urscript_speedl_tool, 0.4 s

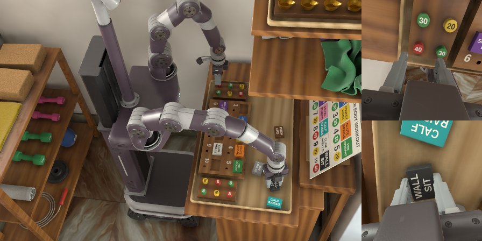R 228 1634 815, 1 100 -8, -99 -1 -17, 39. L 27 1570 1363, -1 100 -1, -17 -1 -99, 47. Base. Camera 2443, -8 81 58, 99 10 0

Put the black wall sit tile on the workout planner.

speedl(in_tool([-0.009, 0.025, -0.084, -0.01, 0.00, 0.04]), a=5) # right
rq_move(177) # right
speedl(in_tool([0.000, 0.000, 0.000, 0.00, 0.00, 0.00]), a=5) # left
rq_move(128) # left
set_base([0.000, 0.000, 0.000])
